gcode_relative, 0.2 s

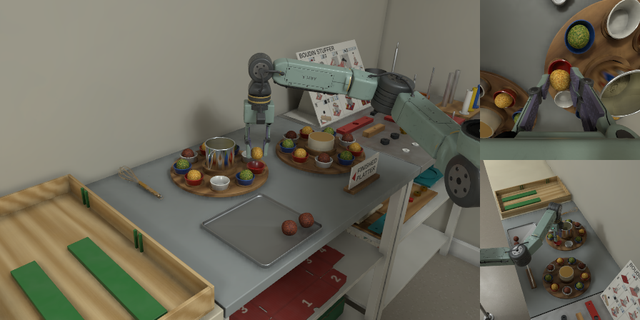R 807 51 908, -1 0 -100, 68 73 0, 35. Base. Camera 44 891 1445, 63 -63 -45, -70 -71 2

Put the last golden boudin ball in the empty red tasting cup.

G91 G1 X0.2 Y-0.4 Z-0.2 A0.0 B0.0 C0.0 S33.3
